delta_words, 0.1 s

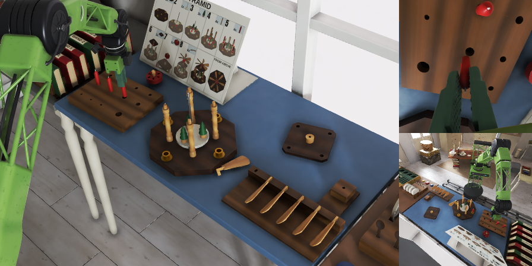R -327 1104 1430, 0 100 0, 19 0 98, 12. Base. Camera 1950, -4 68 73, 100 6 0

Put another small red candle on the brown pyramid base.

R right 25 up 13 near 45 ccw 8 close 12 B500500500
